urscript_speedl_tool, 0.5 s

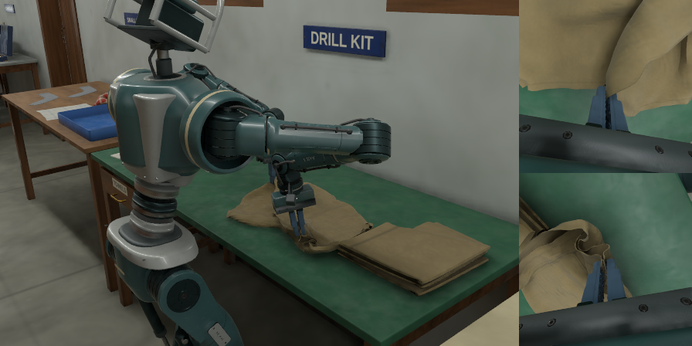R 85 662 1309, 16 99 1, -97 16 -17, 6. L 26 635 1632, 0 100 0, -80 0 -60, 3. Base. Camera 1519, -1 35 94, 100 4 0

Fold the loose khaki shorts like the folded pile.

speedl(in_tool([0.001, -0.052, -0.057, -0.11, -0.03, -0.11]), a=5) # right
rq_move(238) # right
speedl(in_tool([0.010, -0.016, -0.082, 0.03, -0.01, 0.05]), a=5) # left
rq_move(255) # left
set_base([0.000, 0.000, 0.000])
